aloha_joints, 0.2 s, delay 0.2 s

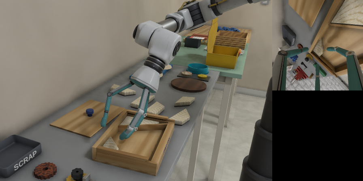R joints 64 15 -92 101 -131 53 81, 415 242 70, 23 55 -80, -94 -10 -34, 78, tips 0 -45 200, 39 23 200, -39 22 199. Torso joints 483. Base. Camera 97 818 463, 39 -84 -37, -90 -43 4
[1.120, 0.265, -1.601, 1.766, -2.292, 0.917, 1.413, 0.45, 0.000, -0.045, 0.200, 0.039, 0.023, 0.200, -0.039, 0.022, 0.199, 0.483, 0.000, 0.000, 0.000]

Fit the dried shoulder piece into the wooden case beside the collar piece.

[1.366, 0.315, -1.809, 1.884, -2.110, 0.938, 0.841, 0.46, 0.000, -0.046, 0.200, 0.040, 0.023, 0.200, -0.040, 0.023, 0.199, 0.483, 0.000, 0.000, 0.000]
